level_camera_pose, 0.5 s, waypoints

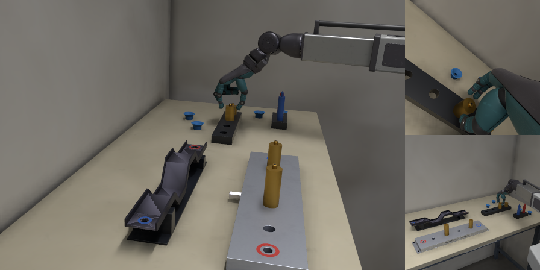R 101 322 1282, 0 100 0, -98 0 22, 41, tips 15 19 122, 23 74 123, 6 75 123, -9 31 78, -18 32 70. Base. Camera 1214, 1 32 95, 100 -4 0
R525580571500600500402500522041t500500500i500500500m500500500r500500500l500500500 B500500500

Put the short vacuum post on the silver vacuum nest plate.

R525586571499600500402499522026t500506500i500491500m500490500
